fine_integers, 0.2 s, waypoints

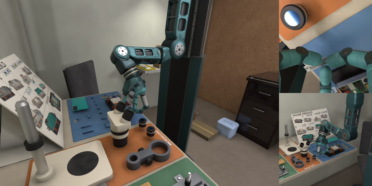R 309 -72 847, 0 0 -100, -6 -100 0, 11, tips 0 -15 136, 10 6 135, -13 8 137. Base. Camera 769 213 1160, -80 -46 -38, -50 86 2
30935,-7232,84682,31374,-925,-63,1106,0,-1507,13643,959,554,13484,-1329,767,13672,0,0,0

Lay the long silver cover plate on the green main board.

30707,-8055,88476,31285,-2566,-65,772,0,-1325,13537,964,572,13479,-1064,588,13514,0,0,0
